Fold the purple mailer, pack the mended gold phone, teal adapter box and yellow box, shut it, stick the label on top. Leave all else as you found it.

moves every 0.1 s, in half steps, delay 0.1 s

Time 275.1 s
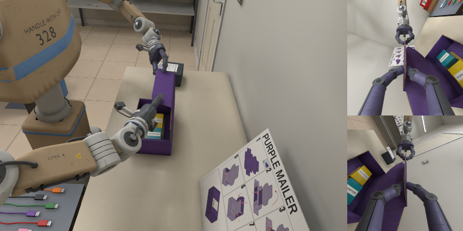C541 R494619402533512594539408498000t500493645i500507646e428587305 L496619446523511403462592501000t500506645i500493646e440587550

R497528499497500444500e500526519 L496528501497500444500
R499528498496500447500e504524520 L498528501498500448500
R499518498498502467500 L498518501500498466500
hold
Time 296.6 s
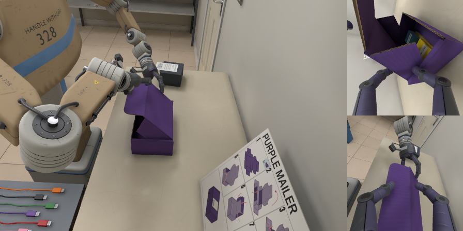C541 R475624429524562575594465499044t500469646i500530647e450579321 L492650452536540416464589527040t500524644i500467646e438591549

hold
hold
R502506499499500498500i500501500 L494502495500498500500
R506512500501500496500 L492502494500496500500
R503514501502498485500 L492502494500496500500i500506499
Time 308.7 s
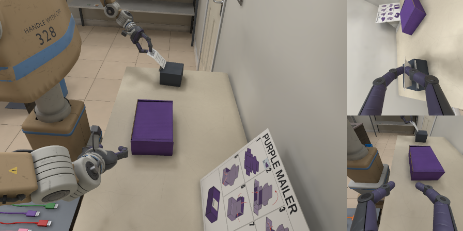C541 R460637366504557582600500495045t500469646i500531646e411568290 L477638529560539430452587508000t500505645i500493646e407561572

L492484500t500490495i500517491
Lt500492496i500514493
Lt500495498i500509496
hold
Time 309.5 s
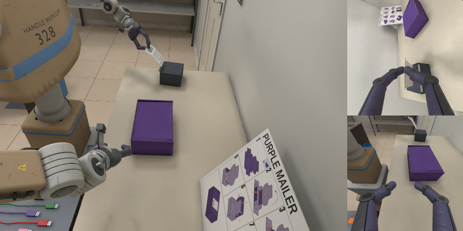C541 R465638371504558581600500494034t500475646i500525647e413570291 L476633524560538429452588507000t500505645i500493646e405555573

R587516584488508502500t500504500i500496500e591532555 L520482389500498500500t500493497i500511495
R583516585485510500500t500511497i500485496 L515492386500496500500t500492496i500513493
R583514583485512500500t500503500i500497500 L513498389501496502500t500491495i500516492
R581512586485512500500t500507498i500490497 L513502389t500489495i500518491
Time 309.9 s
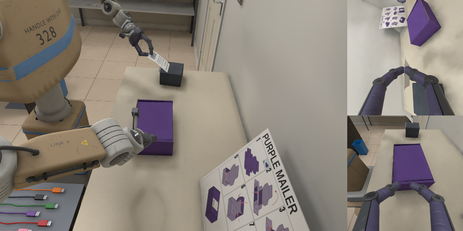C541 R483643388508565576599501489014t500484644i500515644e432578303 L481630501562537431453588505000t500505645i500493646e407559572

R576510583485512498500t500496502i500505503 L514502384501498502500t500488494i500520489
R546506553i500505502 L515502386500496500500i500521489e545580471
Ri500506502 L511500388
R499498498 L507496382499496498500
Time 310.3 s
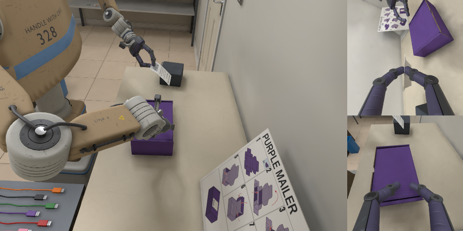C541 R496645402512571570599500483020t500481646i500518646e446581318 L484631478563538432452587504000t500505645i500493646e414574568

R497496497499502498500 L505496383
L504496386499496498500
L502494386502494499500
R499498498 L497496384503494501500e541586403
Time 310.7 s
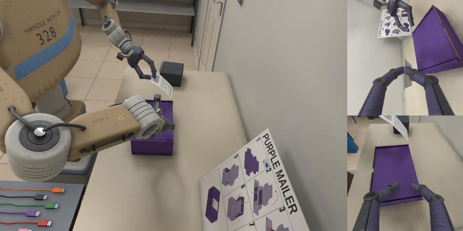C541 R496645401513571569598500482022t500480646i500519646e446581318 L486631454565537434453588503000t500505645i500493646e423592556

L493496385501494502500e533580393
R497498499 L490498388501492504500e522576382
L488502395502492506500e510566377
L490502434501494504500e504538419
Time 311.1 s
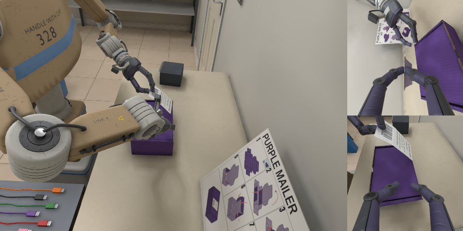C541 R496645401513571569598500482022t500480646i500519647e446581318 L485631430567539437451587501000t500505645i500493646e430610534

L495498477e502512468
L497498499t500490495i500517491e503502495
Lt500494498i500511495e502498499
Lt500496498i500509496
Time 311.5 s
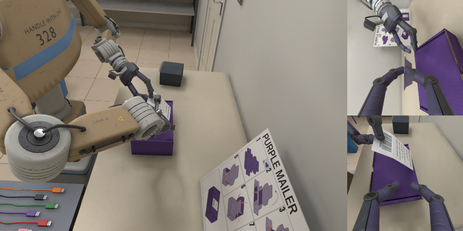C541 R496645401513571570598500482022t500480646i500519647e446581318 L485632424568540439450586501000t500505645i500493646e430615524

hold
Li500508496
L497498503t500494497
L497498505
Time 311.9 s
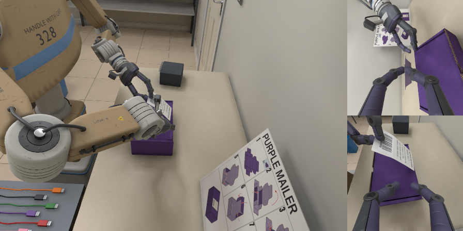C541 R496645401513571570598500482022t500480646i500519647e446581318 L485632424568540439450586501000t500506646i500494646e430615524

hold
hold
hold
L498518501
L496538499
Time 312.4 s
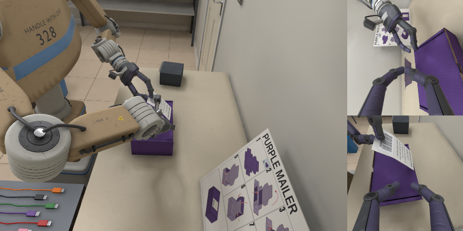C541 R496645401513571570598500482022t500480646i500519647e446581318 L485632424568540439450586501000t500506645i500493646e430615525

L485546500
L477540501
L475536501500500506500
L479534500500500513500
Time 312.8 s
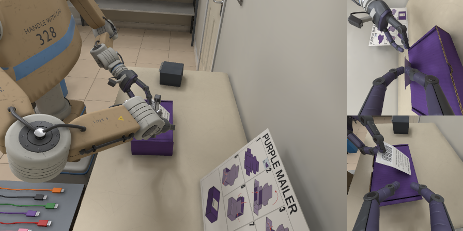C541 R496645401513571570598500482022t500480646i500519647e446581318 L483640424568540438450586501000t500506645i500493646e426617524

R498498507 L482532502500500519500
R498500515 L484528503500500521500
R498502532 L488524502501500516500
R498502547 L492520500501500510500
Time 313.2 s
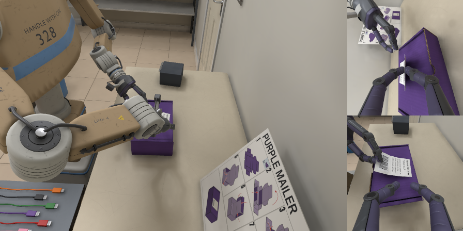C541 R496645402513571570598500482022t500480646i500519647e447581319 L479648424563547439440580500000t500506645i500493646e425617525

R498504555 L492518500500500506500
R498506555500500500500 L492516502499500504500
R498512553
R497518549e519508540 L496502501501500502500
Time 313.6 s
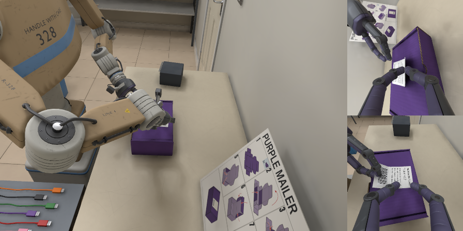C541 R496647412512571570598500483022t500480646i500519647e450584325 L478652424560551439436576500000t500506645i500493646e425617525

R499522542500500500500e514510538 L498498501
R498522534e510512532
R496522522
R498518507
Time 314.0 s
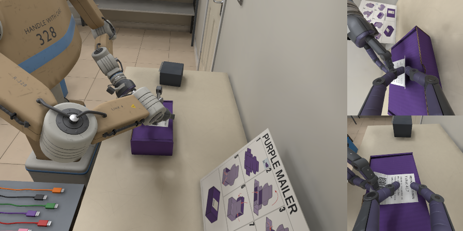C541 R496652421512571570599500483022t500480646i500519647e452586333 L478653424560552439435576500000t500506645i500493646e425617525

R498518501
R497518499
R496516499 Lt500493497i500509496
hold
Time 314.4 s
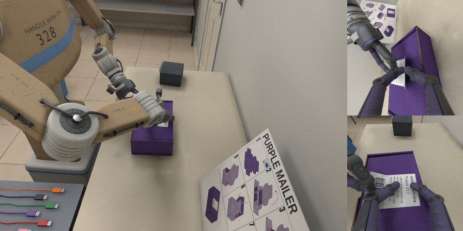C541 R497655423512570570599500483022t500480646i500519646e452588334 L478653424560552439435576500000t500506645i500493646e425617525

Lt500492496i500511495
Ri500501501 Lt500493497i500509496
Lt500496498i500506498
L500494500t500499499i500502499
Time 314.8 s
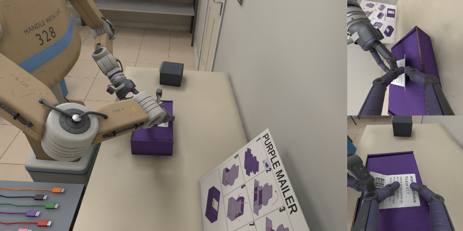C541 R497655423512569571599500483022t500480646i500519646e452588334 L478653424560552439435576500000t500506645i500493646e425617525

L503490501t500501500i500499500
L503488501497502499500t500503500i500497500
Ri500502502 L503490501t500505500i500495500e510492505
L501490502t500516499i500486500e509494503
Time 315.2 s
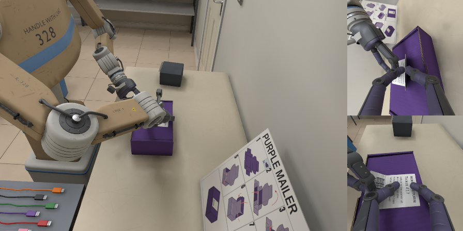C541 R497655423512569571599500483022t500480646i500518646e452588334 L478652424560551438435576500000t500508646i500492646e426617525

Lt500517499e506496500
Rt500501501 L498494501t500515499i500490500
Ri500503502 L496492499t500508499
L492492500
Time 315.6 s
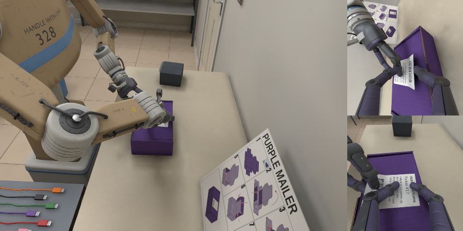C541 R497655422512569571599500483022t500480646i500518646e452588334 L479651425560551438435576500030t500526645i500479646e427616526

L487492500t500501500
Ri500504501 L477492501t500499500
L466492500t500498500
Ri500505502 L456492499t500497500
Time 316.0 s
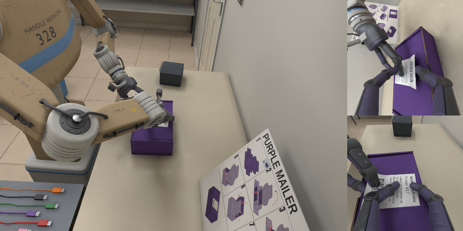C541 R496655423512569571599500483021t500480646i500517646e452588334 L479650425560550438436577500035t500529646i500477646e427616526

L449492497t500497500
Rt500504499 L442492497t500497500
Rt500507498 L441492498t500498499
Rt500508498 L465496501t500498500
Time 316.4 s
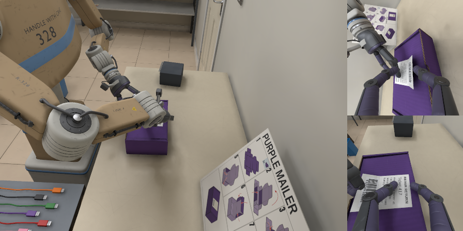C541 R496654423511569571599501483026t500475647i500518647e452588335 L471649424560550438436577500031t500525646i500477646e421618525

Rt500508498i500504501 L489498499
Rt500506499i500505501
Rt500506499
hold
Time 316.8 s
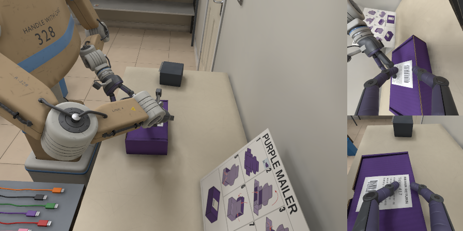C541 R496655423512569571599501483023t500479646i500518646e452588335 L466649425560551438435576500030t500523646i500477646e418619525

Rt500506499
Rt500506499
L499498498
Rt500507498
L500498500
hold
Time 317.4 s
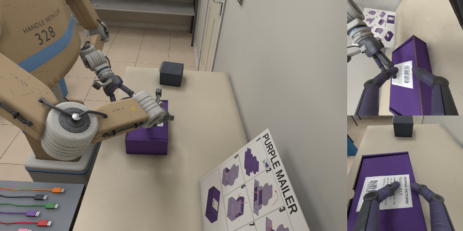C541 R496655423512569571599501483022t500480646i500519646e452588335 L466649424560551438435576500030t500523646i500477646e418619525

hold
R498504494 L490496549489504512500e519460574
R498492494i500506502 L483494598479510526500
R493484498t500501500 L487490624475516535500
